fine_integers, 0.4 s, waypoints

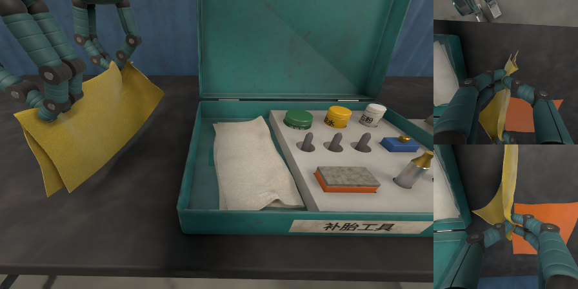R 582 -34 151, 0 1 -100, 45 89 1, 0, tips 0 4 141, 12 16 144, -12 19 145. L 438 51 147, 0 0 -100, 46 89 0, 0, tips 0 3 140, 12 -7 144, -12 -7 144. Base. Head -26 37. Camera 186 -38 235, 72 -35 -61, -43 -90 0
58234,-3385,15137,7309,30539,112,0,0,394,14118,1151,1585,14449,-1151,1863,14513,43818,5132,14702,7368,30521,59,0,0,335,14019,1152,-704,14428,-1151,-693,14417,0,0,0,-4495,6501

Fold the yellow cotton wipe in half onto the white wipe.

58232,-3382,15148,7309,30540,111,0,0,2427,12575,1152,-90,13721,-1151,-324,13647,43780,5100,14711,7372,30520,58,0,0,-1387,12955,1151,1078,13507,-1152,1081,13502,0,-21,1,-4489,6500
